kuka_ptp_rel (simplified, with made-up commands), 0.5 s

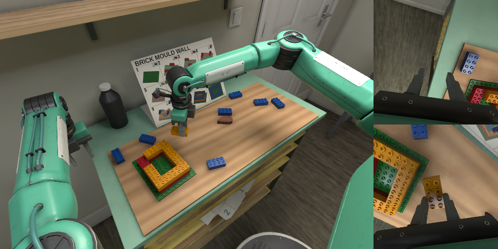R joints 103 17 -101 82 -77 85 33, 637 -29 96, -1 0 -100, 50 -87 -1, 30. L joints 99 25 -99 46 100 -91 11, 795 287 109, 0 0 -100, -17 -98 0, 44. Torso joints 553. Camera 287 315 600, 50 -52 -70, -74 -67 -4

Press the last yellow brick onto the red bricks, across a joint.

R: PTP_REL {A1 -0.89, A2 -13.66, A3 0.11, A4 -13.96, A5 1.61, A6 0.44, A7 18.85}
R: GRIP(20.3)
L: PTP_REL {A1 0.02, A2 0.03, A3 0.00, A4 0.09, A5 0.00, A6 0.00, A7 0.06}
